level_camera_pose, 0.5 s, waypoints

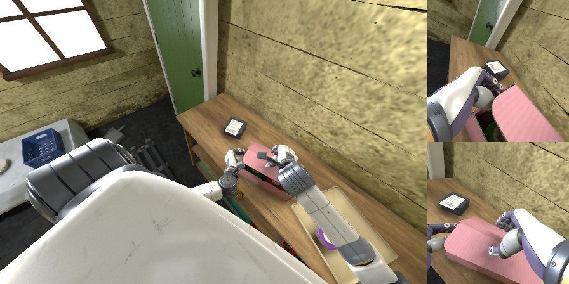R 244 530 293, -11 95 31, 54 -21 82, 52, tips 15 13 125, 21 80 126, 4 81 125, -13 81 122, -28 83 109. L 157 617 373, 77 38 51, 55 0 -83, 1, tips 17 -33 124, 25 -49 125, 4 -50 123, -13 -61 120, -28 -49 109. Base. Head 36 54. Camera 753, 0 81 58, 100 0 0
R561632323489595531554479582052t500500500i500500500m500500500r500500500l500500500 L539654343577538551555500417001t500500500i500500500m500500500r500500500l500500500 B500500500 E500500

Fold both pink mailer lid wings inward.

R561634323489594531554479581052t500500499i500501500m500500499l500499500 L539654343578538550554500416000t497489497i495512495m500501500r499498501l500501500
